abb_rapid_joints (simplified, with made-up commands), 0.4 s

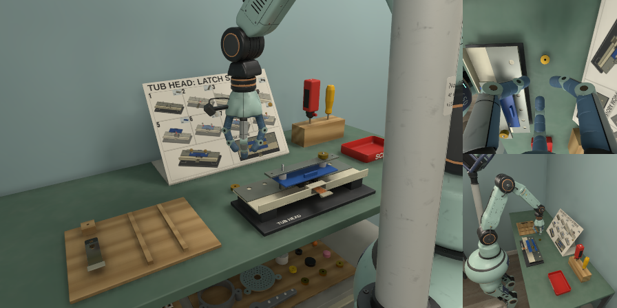R joints -16 18 114 -2 42 49, 415 117 122, 1 0 -100, 84 -54 1, 38, tips 0 -27 147, 23 14 147, -23 13 147. Torso joints 305. Base. Camera -227 493 422, 82 -43 -39, -48 -88 -4
MoveAbsJ [-15.6,17.7,114.4,-2.1,41.9,49.4], v10, fine, tool0;
g_MoveTo 37.8;
Set_thumb [0.0,-27.3,146.7];
Set_index [23.1,13.6,146.8];
Set_middle [-23.0,13.2,146.9];
Set_torso [305.2];
Set_base [0.0,0.0,0.0];

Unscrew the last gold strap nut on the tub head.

MoveAbsJ [-10.7,10.6,120.2,-1.5,43.2,89.4], v150, fine, tool0;
g_MoveTo 39.9;
Set_thumb [0.0,-28.3,146.7];
Set_index [24.0,14.4,146.8];
Set_middle [-24.2,13.6,146.8];
